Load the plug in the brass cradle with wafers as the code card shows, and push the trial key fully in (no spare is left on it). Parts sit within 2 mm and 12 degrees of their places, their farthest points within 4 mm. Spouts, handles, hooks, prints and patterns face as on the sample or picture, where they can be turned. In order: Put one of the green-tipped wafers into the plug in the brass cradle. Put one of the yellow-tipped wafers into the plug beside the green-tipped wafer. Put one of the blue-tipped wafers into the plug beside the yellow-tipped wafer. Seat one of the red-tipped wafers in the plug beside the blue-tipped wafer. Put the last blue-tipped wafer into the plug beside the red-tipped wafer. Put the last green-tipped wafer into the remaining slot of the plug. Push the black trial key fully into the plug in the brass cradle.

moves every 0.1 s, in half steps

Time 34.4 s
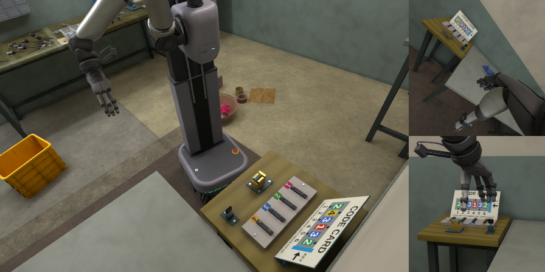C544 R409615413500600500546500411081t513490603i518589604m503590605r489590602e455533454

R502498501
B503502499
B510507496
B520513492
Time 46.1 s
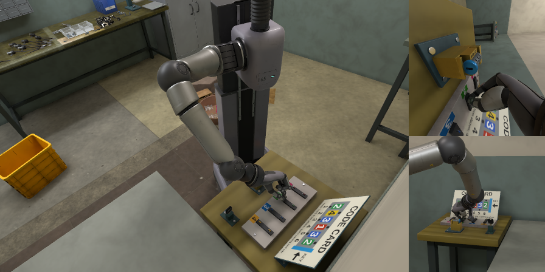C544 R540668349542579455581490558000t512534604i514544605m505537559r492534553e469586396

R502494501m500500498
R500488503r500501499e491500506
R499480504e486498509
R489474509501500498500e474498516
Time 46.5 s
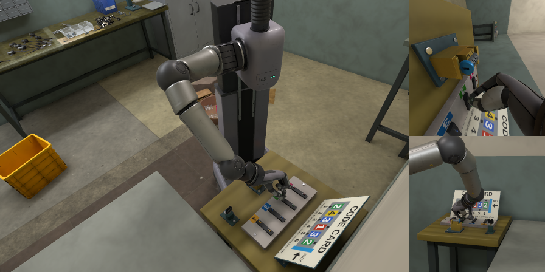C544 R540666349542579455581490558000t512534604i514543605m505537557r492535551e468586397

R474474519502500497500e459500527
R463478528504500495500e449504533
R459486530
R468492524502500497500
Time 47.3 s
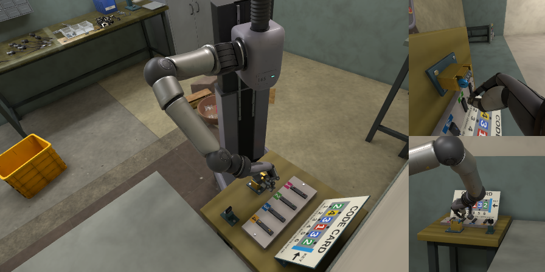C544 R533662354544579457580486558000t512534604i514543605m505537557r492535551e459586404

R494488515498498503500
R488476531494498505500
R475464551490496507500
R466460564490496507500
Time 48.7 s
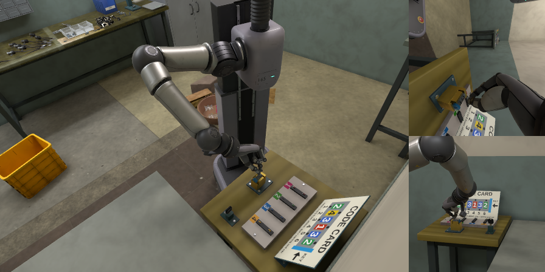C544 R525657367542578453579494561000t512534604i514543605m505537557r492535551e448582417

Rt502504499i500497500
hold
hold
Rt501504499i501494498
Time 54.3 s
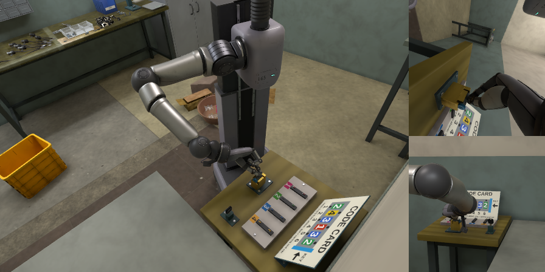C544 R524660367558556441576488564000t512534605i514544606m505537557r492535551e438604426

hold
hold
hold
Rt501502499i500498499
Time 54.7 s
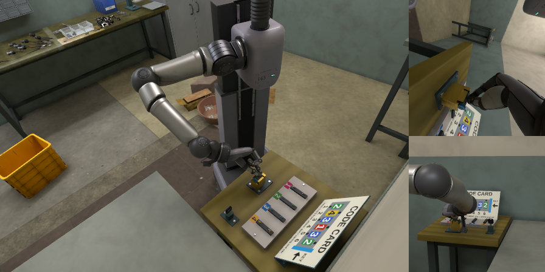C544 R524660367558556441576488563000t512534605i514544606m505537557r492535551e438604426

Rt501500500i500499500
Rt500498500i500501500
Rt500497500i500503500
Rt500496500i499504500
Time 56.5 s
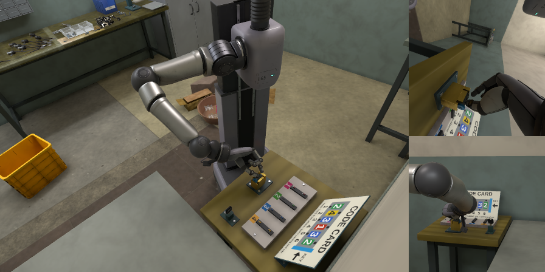C544 R524660367558556441576488563003t512528604i513550606m505536562r492534555e438603426

R500484490502500501500t502499500
R498480476504502505500t499500500
R494486461507502507500
R492494450510502510500t498501500
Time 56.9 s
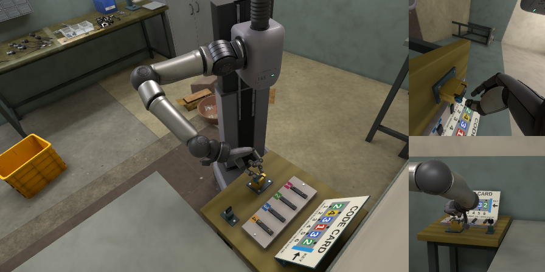C544 R523657364556559442577488563003t514527604i513550606m505536562r492534555e439602425

R494500444510502510500
R492502433513502512500
R489506416517502514500
R486508399520502517500
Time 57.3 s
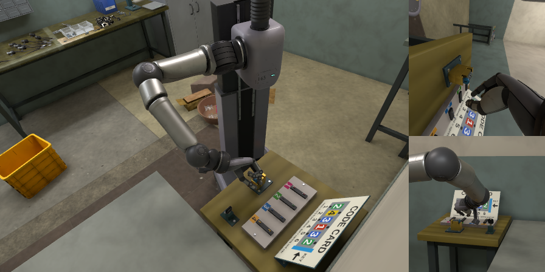C544 R521658353551567446578489561003t513528604i513550606m505536562r492534555e446594414

R488510390522504518500
R491514395519504518500
R500520414515502513500
R507524439509502509500
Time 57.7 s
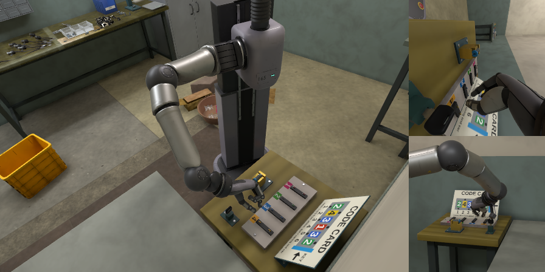C544 R519661336544577454580489559003t513528604i513550606m505536562r492534555e461591400

R510526463
R508524481
R506516492
R503510500
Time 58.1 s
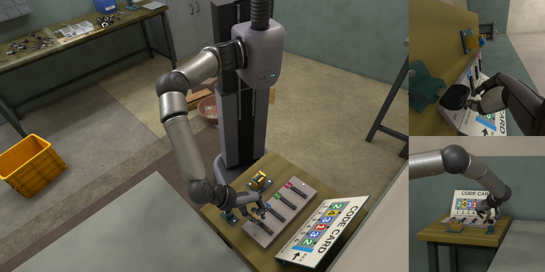C544 R520665331542579455581489558003t513528604i513550606m505536562r492534555e466594395

hold
hold
hold
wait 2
R502504501
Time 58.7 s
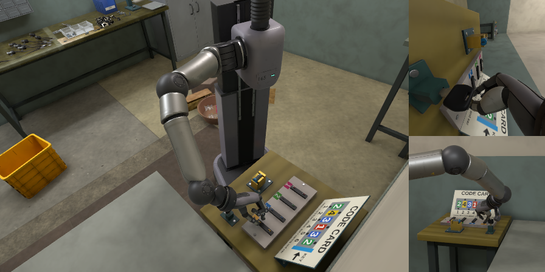C544 R520666331542579455581490558003t513528604i513550606m505536562r492534555e466594395

R502508501
R502510501
R502508501
hold
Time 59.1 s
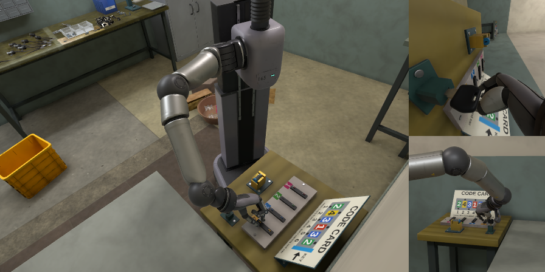C544 R520668331542579455581490558003t513528604i513550606m505536562r492534555e467595395

hold
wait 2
Rt500504500i501494500
hold
Rt500505500i501493499
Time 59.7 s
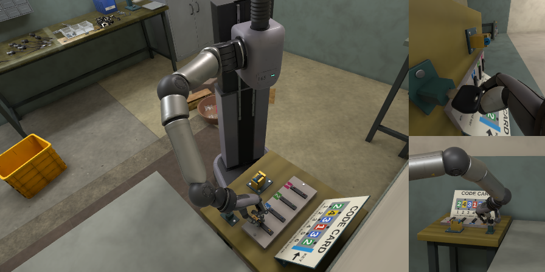C544 R520668331542579455581490558000t513530605i514548606m505536562r492534555e467595395

Rt500503499i500495498
Rt500505499i501493498m500500498r500500498
Rm500500497
Rt501504499r500500497
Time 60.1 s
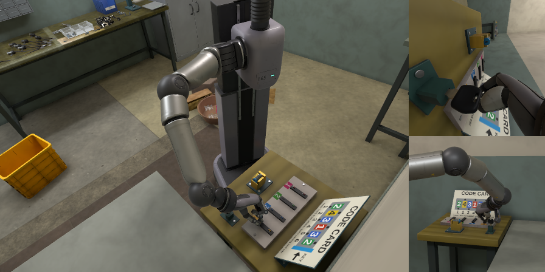C544 R520668331542579455581490558000t512532604i514544605m505536561r492534554e467595395

Rt501504499m500500498
Ri501495499m500500498r500501498
hold
R502498501t501504499
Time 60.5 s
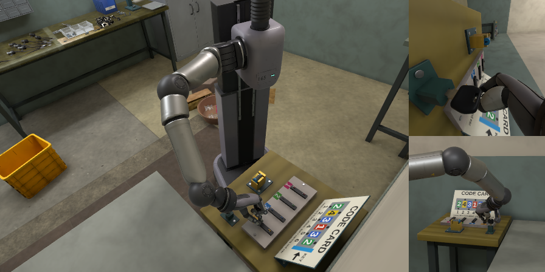C544 R520668331542579455581490558000t512533604i515543605m505536558r492534551e467595395

R500496500
R500490500
R500482500
R503476510
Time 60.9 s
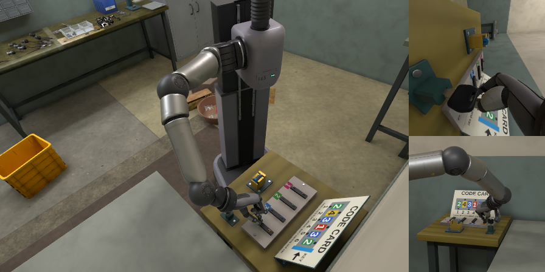C544 R520667331542579455581490558000t512533604i515542605m505536558r492535551e467595395

R504474525503500500500
R507478545t500504500i499499500
R510484564502500497500m500500501r500500501
R513490568502500497500t501505499i500498499
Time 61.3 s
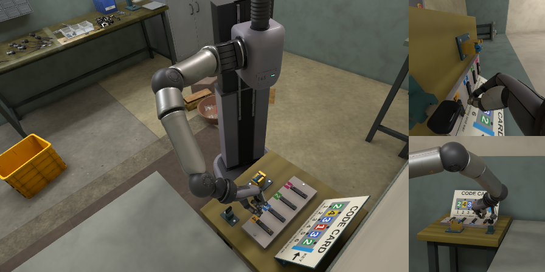C544 R521664335542579456581489558000t512533605i514541605m505536558r492535551e462591399

R512494563502500497500t502506498i501495498
R510496544m500501500
R507498525501498498500m500501499r500500499
hold
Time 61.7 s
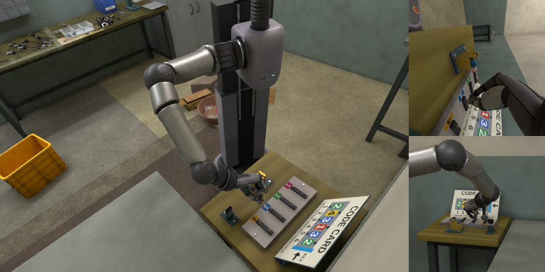C544 R522663344544579457581487557000t512534605i514543605m505537559r492535552e457590403

Rm500500499
Rt501504498i501495498
hold
Ri501496499
hold
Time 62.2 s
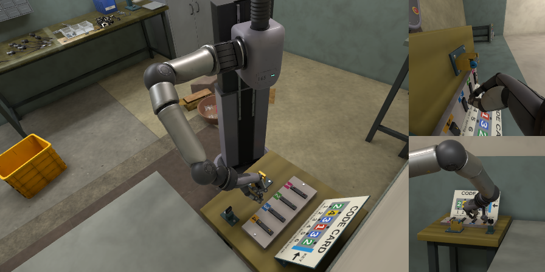C544 R523663345544579457580486558000t511534604i515543605m505537558r492535551e457590403

R500498500t501504499
R495496489t501501499i500499499m500500501r500500501
R490494473499500502500t501496500i499505500m500500503r500499503
R483490451498500503500t501493500i499510500m500500505r500499504
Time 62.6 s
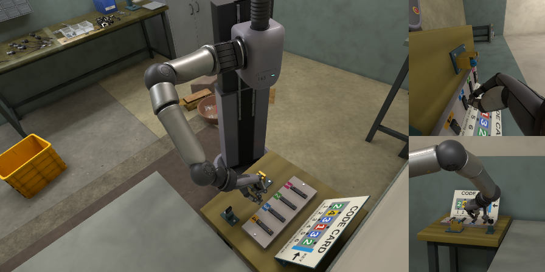C544 R522662343544579457580487558000t511532604i515542605m505537559r492534552e458590402

R481490437496500505500i499511501
R488502437i499507499
R499514450498500503500i499503500
R506520467
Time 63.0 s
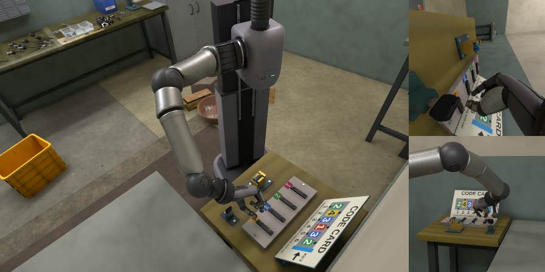C544 R519663333543579456581489558005t512527604i514551605m505537563r492534555e464592397

R507520483
R506516492t500501501
R504510498
Rt500501500
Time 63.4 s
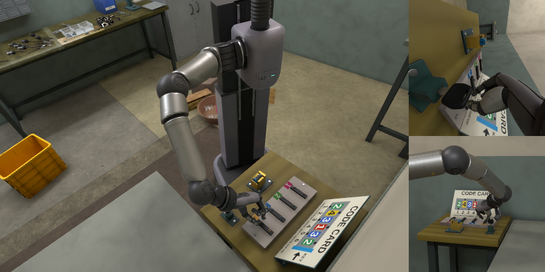C544 R520666331542579456581489558005t512527605i513552606m505537563r492534555e467595395

hold
hold
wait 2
R500504503
R500510503
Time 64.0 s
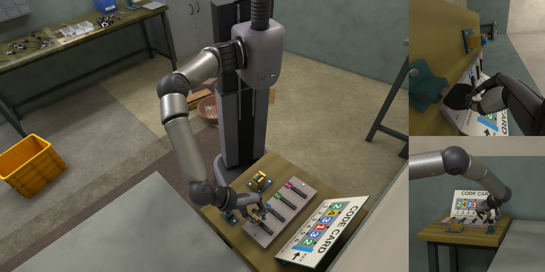C544 R520666331542579456581490558004t512528604i513552606m505537563r492534555e467595395

R500512503
R500510503
hold
hold
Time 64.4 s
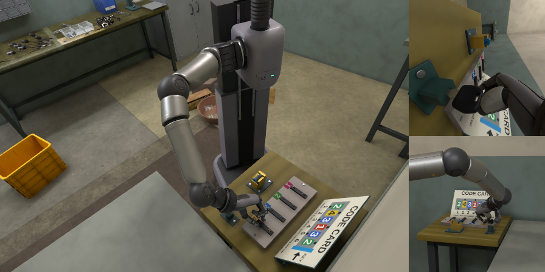C544 R520668331542579456581490558004t512528604i513552606m505537563r492534555e467596395

R502498501
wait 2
Rt500504500i500494500
hold
Rt500504500i501493499
Rt501502499
Rt501504499i501494498m500500498r500500499
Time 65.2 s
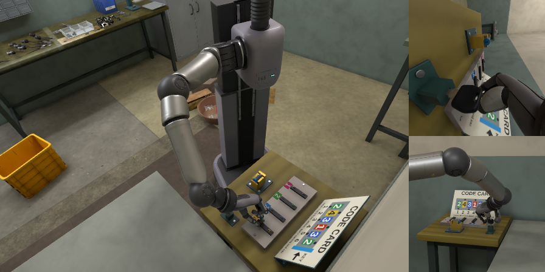C544 R520668331542579456581490558000t512530605i513547606m505537563r492534555e467596395

Rm500500497r500500498
Rt501505499i501494498
Rm500500497r500500498
Rr500500498
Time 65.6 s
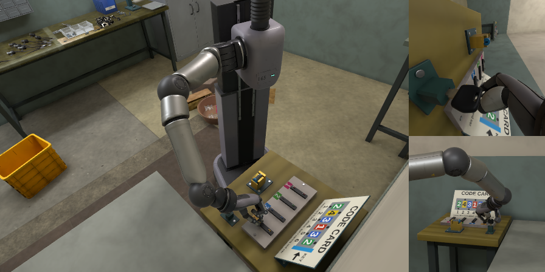C544 R520668331542579456581490558000t512531604i514544605m505537559r492534553e467596395

Rm500500498r500501498
hold
R502496501
R502490501
R500482503
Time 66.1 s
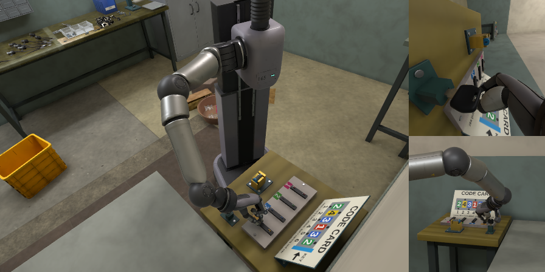C544 R520668331542579456581490558000t512532604i514543605m505537558r492535551e467595395

R503476510t500503499
R505474523
R508476543501500498500
R510484564502500497500e461474534
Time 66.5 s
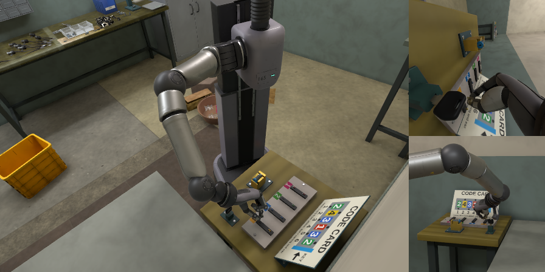C544 R521664334542579456581489558000t512533604i514543605m505537558r492535551e464592397

R511490570504500495500
R510494561
R507496545502500497500
hold
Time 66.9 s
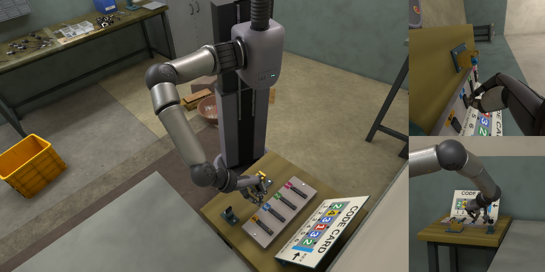C544 R522663343544579457581487558000t512533604i514543605m505537558r492535551e458590402

R503500512
hold
hold
R502498501
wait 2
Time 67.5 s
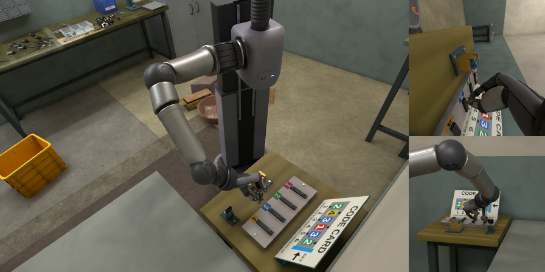C544 R522663345544579457580486558000t512533604i514543605m505537558r492535551e458590403

R503496502502510501500
R506492505502520501500
R509488509504540501500
R512484514506558499500
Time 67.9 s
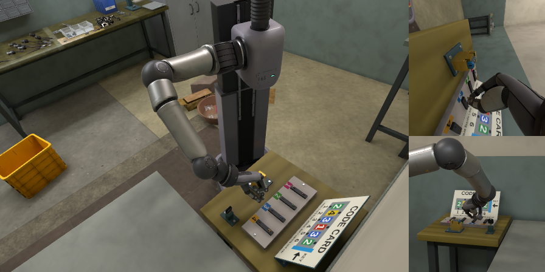C544 R523662345537580453588486546000t512533604i514543605m505537558r492535551e456589405

R516478516507578500500
R519472518510590500500
R520470520510598500500
R522472518510602500500e505464511
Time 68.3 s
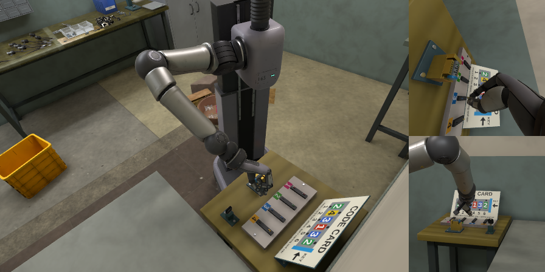C544 R525658348511583445599484496000t512533604i514543605m505537558r492535551e451584412

R517474517512604501500e523468492
R516474516510604503500e543468472
R513480517509604504500
R512482518506602505500
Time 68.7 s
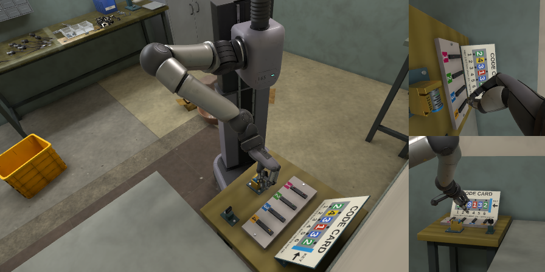C544 R527654350479586454579487440000t512533604i514543605m505537558r492535551e457578408

R510490520503602507500
R506496522499602509500
R504500522497604510500e634486444
R501502523496604512500e629502450
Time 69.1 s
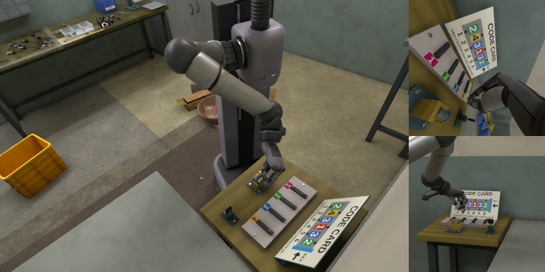C544 R527654354453585475532490406000t512533604i514543605m505537558r492535551e477572398

R501504523496604512500e622516457
R500506524496602512500e610526463
R500506524498602513500
R497506525498602513500e599524482
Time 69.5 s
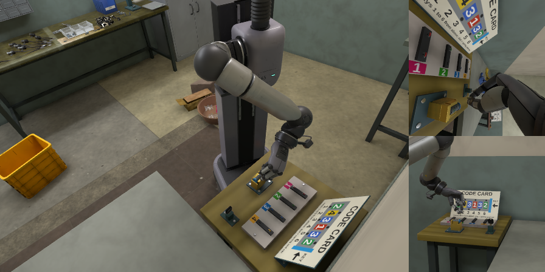C544 R526654358442581501482489402000t512533604i514543605m505537558r492535551e496575391

R495506524498598513500e601510496
R496506522498592513500e597502506
R497506518499578509500e580502508
R497508515498562506500e560506506
